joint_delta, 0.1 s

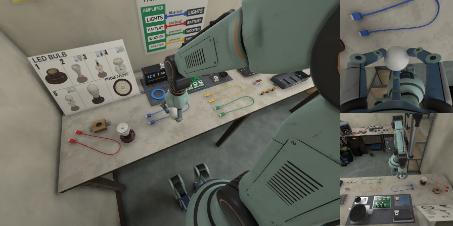R joints -5 -3 124 0 46 131, 343 31 107, 3 1 -100, -59 -81 -3, 52, tips 0 -34 146, 30 17 146, -29 17 146. Torso joints 149. Base. Head -23 56. Camera 49 182 587, 52 -22 -83, -39 -92 0

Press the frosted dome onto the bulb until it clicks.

R420502477486514522485t500509498i489494497m511494496 E500500
